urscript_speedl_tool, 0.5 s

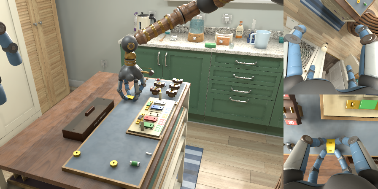R -64 628 1183, 0 100 0, -89 0 -46, 45, tips 0 -33 179, 32 1 179, 0 32 179, -33 -1 179. L -296 153 354, 0 100 0, 49 0 87, 195, tips 0 110 179, 110 0 179, 0 -110 179, -110 0 179. Base. Camera 664, -1 46 89, 100 2 0

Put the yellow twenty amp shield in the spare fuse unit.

speedl(in_tool([0.010, 0.000, -0.031, 0.00, 0.00, 0.00]), a=5) # right
rq_move(216) # right
set_thumb([0.000, 0.000, 0.000]) # right
set_index([0.000, 0.000, 0.000]) # right
set_middle([0.000, 0.000, 0.000]) # right
set_ring([0.000, 0.000, 0.000]) # right
speedl(in_tool([0.000, 0.000, 0.000, 0.00, 0.00, 0.00]), a=5) # left
rq_move(0) # left
set_thumb([0.000, 0.000, 0.000]) # left
set_index([0.000, 0.000, 0.000]) # left
set_middle([0.000, 0.000, 0.000]) # left
set_ring([0.000, 0.000, 0.000]) # left
set_base([0.000, 0.000, 0.000])
